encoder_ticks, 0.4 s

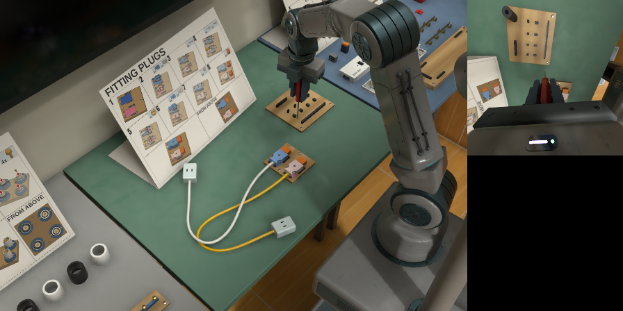R joints -12 20 -35 111 14 54 52, 481 -130 905, -2 0 -100, -99 -14 2, 20. Torso joints 412. Base. Camera -127 784 1932, 44 -48 -76, -75 -66 -2
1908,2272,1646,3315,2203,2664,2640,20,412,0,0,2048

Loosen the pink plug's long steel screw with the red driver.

1761,2150,1647,3488,2129,2577,2853,15,412,0,0,2048
